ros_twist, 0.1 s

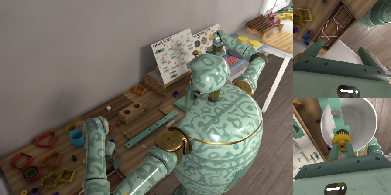R 407 -582 1097, 0 0 -100, -100 0 0, 23. L 256 415 1118, 0 1 -100, -86 -50 0, 110. Base. Camera -276 655 1943, 56 -51 -65, -67 -74 0

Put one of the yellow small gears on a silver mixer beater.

right_twist: {linear: {x: 0.000, y: 0.000, z: -0.020}, angular: {x: 0.00, y: 0.00, z: 0.00}}
right_gripper: {position: 0.000}
left_twist: {linear: {x: 0.000, y: 0.000, z: 0.000}, angular: {x: 0.00, y: 0.00, z: 0.00}}
left_gripper: {position: 0.110}
cmd_vel: {linear: {x: 0.000, y: 0.000}, angular: {z: 0.00}}
